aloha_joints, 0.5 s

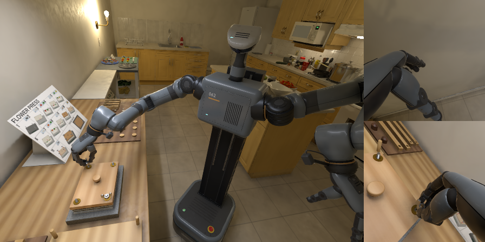R joints 18 55 -16 104 33 -76 48, 612 -394 973, 0 1 -100, 93 -36 0, 8, tips 17 33 123, 25 59 125, 6 55 124, -13 42 57. L joints 61 136 -60 130 -97 72 -99, 379 443 1116, -1 0 -100, -50 -87 1, 96, tips 17 13 122, 29 -106 123, 6 -107 125, -18 -107 121. Torso joints 693. Camera 839 223 1548, -72 -45 -53, -57 82 8
[1.061, 2.371, -1.051, 2.271, -1.695, 1.250, -1.726, 1.00, 0.017, 0.013, 0.122, 0.029, -0.106, 0.123, 0.006, -0.107, 0.125, -0.018, -0.107, 0.121, 0.317, 0.965, -0.274, 1.823, 0.568, -1.331, 0.841, 0.08, 0.017, 0.033, 0.123, 0.025, 0.059, 0.125, 0.006, 0.055, 0.124, -0.013, 0.042, 0.057, 0.693]

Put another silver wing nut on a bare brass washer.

[1.061, 2.368, -1.049, 2.270, -1.696, 1.252, -1.724, 1.00, 0.017, 0.013, 0.122, 0.029, -0.106, 0.123, 0.006, -0.107, 0.125, -0.018, -0.107, 0.121, 0.310, 0.957, -0.287, 1.813, 0.546, -1.313, 0.844, 0.00, 0.018, 0.043, 0.120, 0.024, 0.051, 0.122, 0.006, 0.052, 0.123, -0.013, 0.043, 0.056, 0.693]
